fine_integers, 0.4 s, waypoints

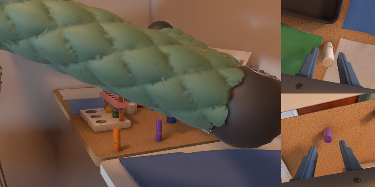R 611 -27 113, 0 0 -100, -100 -2 0, 42. L 699 633 53, 0 0 -100, -100 -2 0, 37. Base. Camera 203 -849 354, 38 90 -22, 92 -39 0
61068,-2715,11262,22423,-21997,-51,4245,69894,63318,5345,-22386,22026,38,3653,0,0,0

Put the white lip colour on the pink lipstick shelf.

61059,-2730,11252,22433,-22007,-73,4245,69819,63264,5337,-22391,22034,38,2653,5,-13,0
